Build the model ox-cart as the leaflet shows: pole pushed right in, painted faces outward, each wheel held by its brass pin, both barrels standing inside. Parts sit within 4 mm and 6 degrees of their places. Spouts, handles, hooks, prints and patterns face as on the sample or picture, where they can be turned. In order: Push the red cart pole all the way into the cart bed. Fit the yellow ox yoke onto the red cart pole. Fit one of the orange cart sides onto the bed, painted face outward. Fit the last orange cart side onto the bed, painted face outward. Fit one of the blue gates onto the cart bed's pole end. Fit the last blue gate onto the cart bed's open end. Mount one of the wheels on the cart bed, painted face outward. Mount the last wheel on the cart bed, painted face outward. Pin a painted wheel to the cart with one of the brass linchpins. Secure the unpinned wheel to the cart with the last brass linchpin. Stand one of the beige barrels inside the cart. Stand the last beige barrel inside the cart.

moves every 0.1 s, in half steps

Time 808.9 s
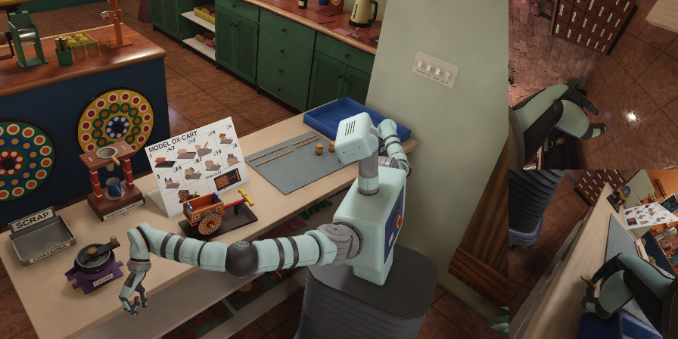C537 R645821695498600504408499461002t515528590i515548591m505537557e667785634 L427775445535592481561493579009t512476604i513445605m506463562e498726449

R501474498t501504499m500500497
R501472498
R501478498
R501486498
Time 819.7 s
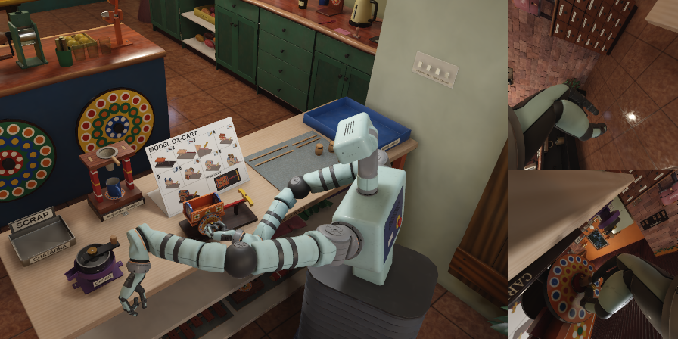C537 R468803564449490586415490449004t515526590i516550592m505537554e554777589 L426775445535592481561493579009t512476604i513445605m506463562e498726449

Rt499496500i499506500m500500503
Rm500500505
Rm500500505
Rm500500505
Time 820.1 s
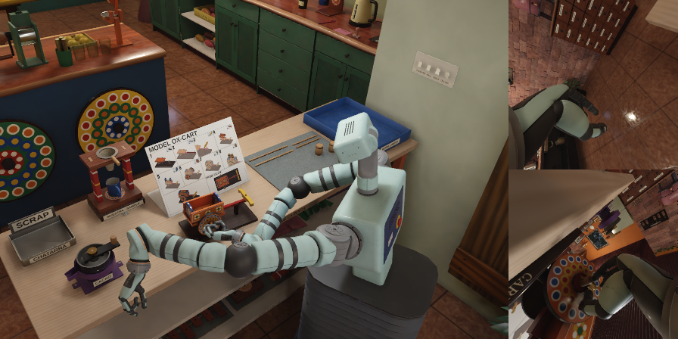C537 R468803564449490586415490449011t514523590i515556592m505537558e554777590 L426775445535592481561493579009t512476604i513445605m506463562e498726449

R507498495
R513498485
R518498476m500500501
R520500470m500500501
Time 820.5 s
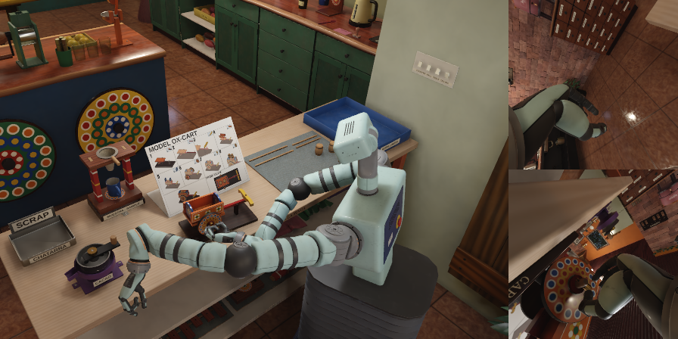C537 R470803560449490586415490449011t514523590i515556592m505537562e554779588 L426775445535592481561493579009t512476604i513445605m506463562e498726449

R518500473
R513498485
R509498492
hold
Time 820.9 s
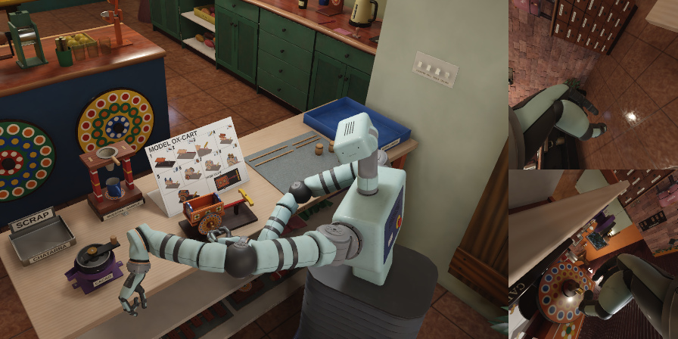C537 R472804556449490586415490449011t514523590i515556592m505537562e555780586 L426775445535592481561493579009t512476604i513445605m506463562e498726449

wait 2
Rt500499501i499501501
Rt500494507i498508508
Rt500483513i497520513
Rt501475513i499526511
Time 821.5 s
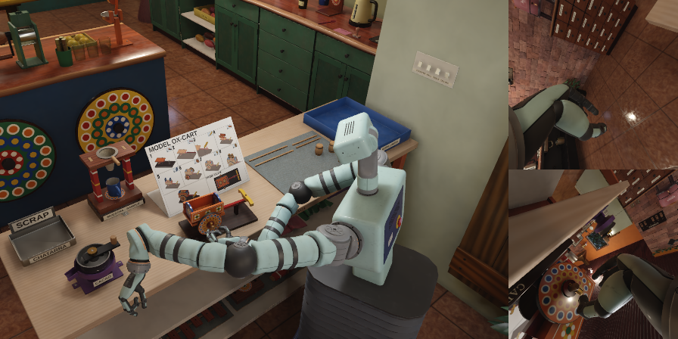C537 R472804556449490586415490449029t514512600i512570603m505537562e555780585 L426775445535592481561493579009t512476604i513445605m506463562e498726449

Rt501473506i501522504
Rt498482500i501512499
Ri501506498
Ri500503499
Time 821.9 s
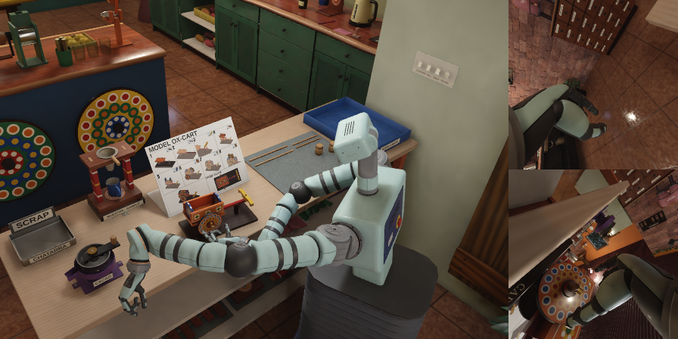C537 R472804556449490586415490449059t513490603i513588604m505537562e555780585 L426775445535592481561493579009t512476604i513445605m506463562e498726449

hold
hold
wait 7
R513486498496504505500t500505501i499495501
R524478497491506511500t500512502i499487502
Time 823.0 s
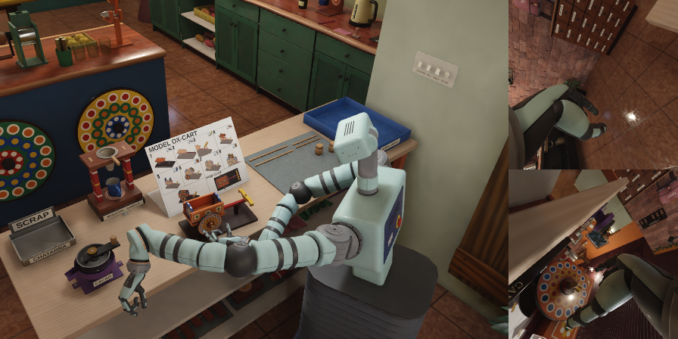C537 R474802556451491587414487450057t513492604i513586604m505537562e555781585 L426775445535592481561493579009t512476604i513445605m506463562e498726449

R542472507487510518500t500516501i500483501
R560468522485516524500t500514500
R567470536482518527500t500502500i500498500
R567474544482518530500t500508500i500491500m500500498e529538530
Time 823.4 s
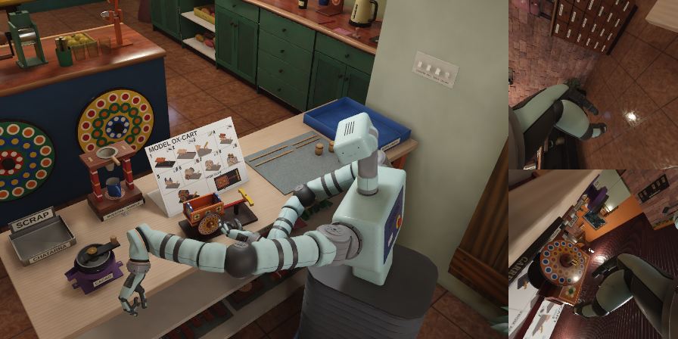C537 R486796561462495592414466463037t513505605i513573605m505537562e560788590 L426775445535592481561493579009t512476604i513445605m506463562e498726449

R565478550482518530500t500502500i500498500m500500501
R564482552481518528500t500503500m500500501
R564484555481520528500m500500501
R563484556482520530500
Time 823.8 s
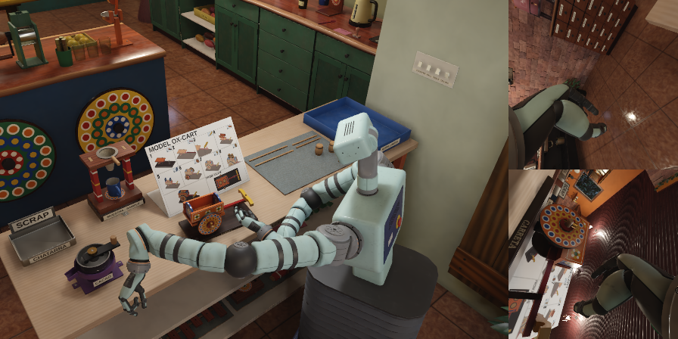C537 R500793573475502597419444481032t512508605i513570605m505536563e569797597 L426775445535592481561493579009t512476604i513445605m506463562e498726449

R560486556482518530500
R558488558484518528500e540530518
R557488559484520528500e540526518
R559486561481520528500e542528515
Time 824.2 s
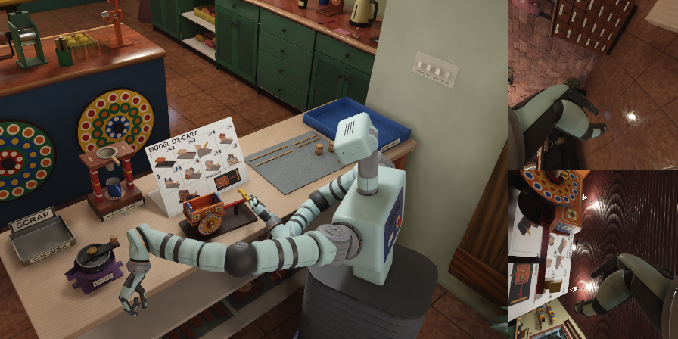C537 R513791586487512598432427500032t512508605i513570605m505537563e578805602 L426775445535592481561493579009t512476604i513445605m506463562e498726449

R557488559481518528500
R556490561481518528500
R556490564481520528500
R556490564482520527500
